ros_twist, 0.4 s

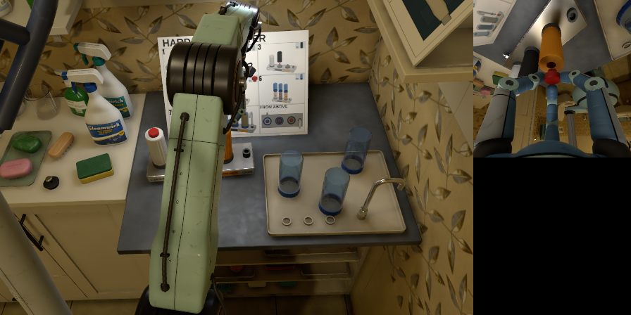R 485 160 185, -37 12 -92, -72 -67 20, 19, tips 0 -21 146, 19 11 146, -7 5 142. Base. Camera -166 -179 910, 58 27 -77, 37 -93 -4

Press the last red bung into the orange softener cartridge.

twist: {linear: {x: 0.002, y: 0.002, z: -0.006}, angular: {x: 0.01, y: 0.09, z: 0.00}}
gripper: {position: 0.004}
thumb: {thumb_x: 0.000, thumb_y: 0.000, thumb_z: 0.000}
index: {index_x: 0.001, index_y: -0.002, index_z: -0.002}
middle: {middle_x: 0.002, middle_y: 0.000, middle_z: -0.003}
cmd_vel: {linear: {x: 0.000, y: 0.000}, angular: {z: 0.000}}
